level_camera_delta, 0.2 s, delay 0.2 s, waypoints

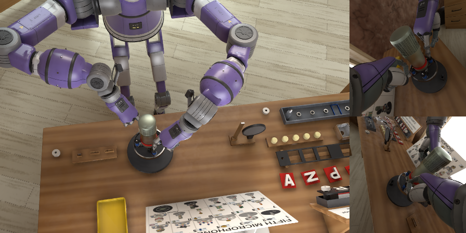R -142 1010 513, -8 99 7, 75 11 -65, 0, tips 33 78 95, 29 110 121, 5 40 64, -10 38 59. L 18 988 414, 9 99 5, 90 -11 42, 0, tips 33 -78 94, 29 -110 121, 5 -41 64, -10 -37 59. Base. Camera 1147, 2 89 46, 100 -3 0

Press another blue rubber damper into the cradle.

R500501501500500500500t500500500i500500500m500500500r500499501 L500520496499511500500t500500501m500500500r500500500 B501500500
